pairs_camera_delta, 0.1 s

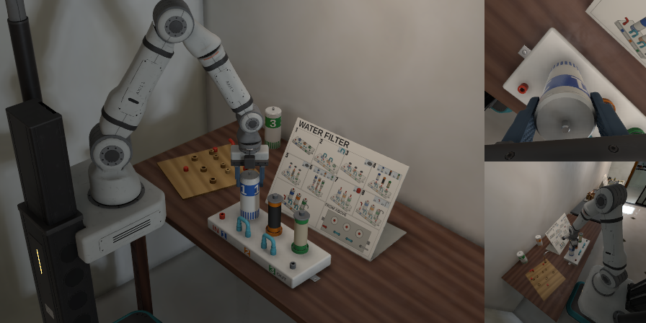R 23 63 2157, 1 84 54, 100 0 -2, 59. Base. Camera 1375, 0 -84 -54

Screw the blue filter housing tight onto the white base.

position x=+1 y=+0 z=+0 rotation rx=-0.4 ry=+22.5 rz=+14.9 grip=-10 | base forward=+0 left=+0 turn_left=+0.0
